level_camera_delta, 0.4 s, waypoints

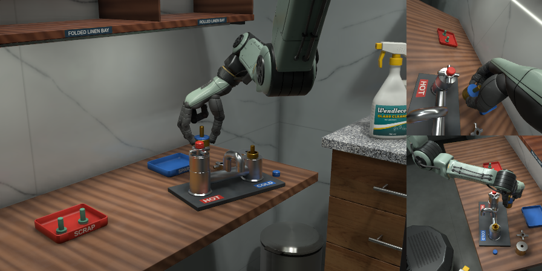R -8 383 1260, -1 100 1, -100 -1 -1, 31, tips 20 30 148, 31 81 150, 8 80 149, -13 51 67. Camera 517, 0 29 96, 100 1 0

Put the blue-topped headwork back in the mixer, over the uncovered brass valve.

R578473505499443498485t502524493i498488496m500488496r500500500
